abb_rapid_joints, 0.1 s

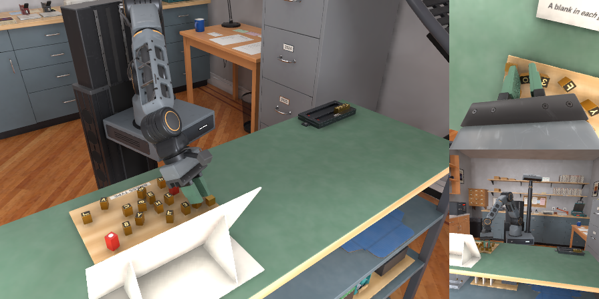R joints 38 30 107 45 29 99, 503 -266 905, 49 5 -87, 10 -100 0, 19. Torso joints 469. Base. Camera 975 -764 1442, -53 67 -51, 79 61 -2
MoveAbsJ [38.2,29.8,106.6,45.4,29.0,98.7], vmax, fine, tool0;
g_MoveTo 19.2;
Set_torso [469.1];
Set_base [0.0,0.0,0.0];

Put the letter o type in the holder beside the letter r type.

MoveAbsJ [38.2,29.7,106.6,45.2,29.1,98.9], vmax, fine, tool0;
g_MoveTo 0.0;
Set_base [0.1,0.0,0.0];
